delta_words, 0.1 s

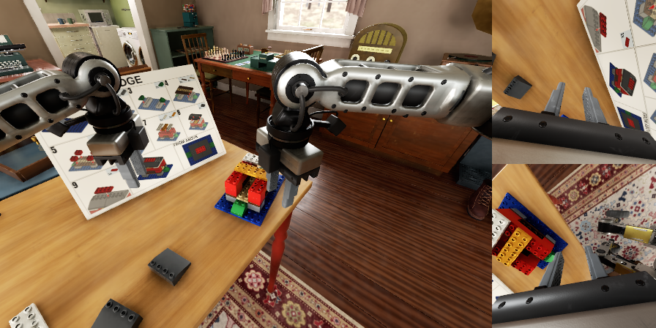R 65 286 276, 0 100 0, 51 0 -86, 38. L -239 294 335, 0 100 0, -5 0 100, 33. Base. Camera 409, 0 62 79, 100 0 0

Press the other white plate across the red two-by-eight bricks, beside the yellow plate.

R right 0 tipaway 0 L right 0 B500500572
